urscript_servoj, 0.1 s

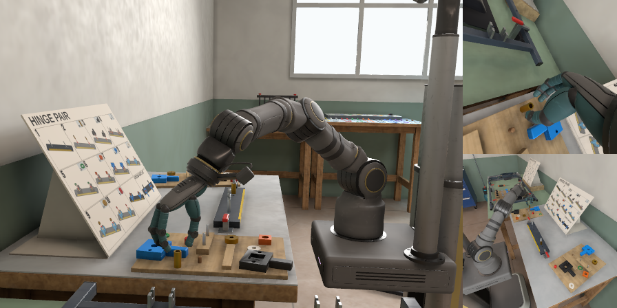R joints -26 48 46 59 -57 55 43, 474 453 53, 0 0 -100, 87 50 0, 28, tips 13 18 104, 20 59 105, 5 59 105. Torso joints 402. Base. Camera 336 1143 327, 7 -98 -17, -100 -7 2
servoj([-0.4615, 0.8337, 0.7961, 1.0250, -0.9892, 0.9614, 0.7513])
rq_move(166)
set_thumb([0.013, 0.018, 0.104])
set_index([0.020, 0.059, 0.105])
set_middle([0.005, 0.059, 0.105])
set_torso([0.402])
set_base([0.000, 0.000, 0.0000])

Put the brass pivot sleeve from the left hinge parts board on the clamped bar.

servoj([-0.4571, 0.8381, 0.7794, 1.0671, -1.0027, 0.9214, 0.7830])
rq_move(190)
set_thumb([0.013, 0.022, 0.104])
set_index([0.020, 0.054, 0.105])
set_middle([0.005, 0.054, 0.105])
set_base([0.000, 0.000, -0.0003])
